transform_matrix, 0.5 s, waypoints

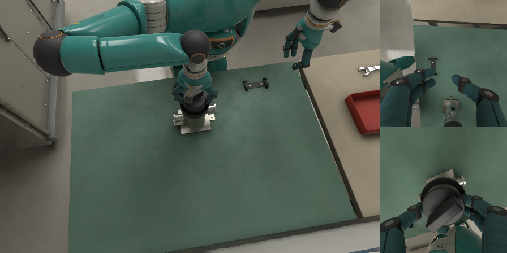R 338 -201 158, 0 0 -100, -57 -82 0, 63, tips 0 -41 145, 12 39 146, -12 38 146. L 367 118 214, -1 -1 -100, 96 -27 0, 30, tips 0 24 145, 12 -23 146, -12 -23 147. Base. Camera 680 -364 833, -36 15 -92, 41 91 -1
right matrix: 0.824 -0.567 0.005 0.338 -0.567 -0.824 0.001 -0.201 0.004 -0.004 -1.000 0.158; gripper: 0.063; thumb: 0.000 -0.041 0.145; index: 0.012 0.039 0.146; middle: -0.012 0.038 0.146
left matrix: 0.268 0.963 -0.005 0.367 0.963 -0.268 -0.009 0.118 -0.010 -0.003 -1.000 0.214; gripper: 0.030; thumb: 0.000 0.024 0.145; index: 0.012 -0.023 0.146; middle: -0.012 -0.023 0.147
base: 0.000 0.000 0.000

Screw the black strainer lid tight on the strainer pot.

right matrix: -0.134 -0.991 0.005 0.339 -0.991 0.134 0.001 -0.204 -0.001 -0.005 -1.000 0.158; gripper: 0.048; thumb: 0.000 -0.012 0.139; index: 0.012 0.018 0.143; middle: -0.012 0.018 0.143
left matrix: 0.268 0.963 -0.005 0.367 0.963 -0.268 -0.008 0.117 -0.009 -0.003 -1.000 0.214
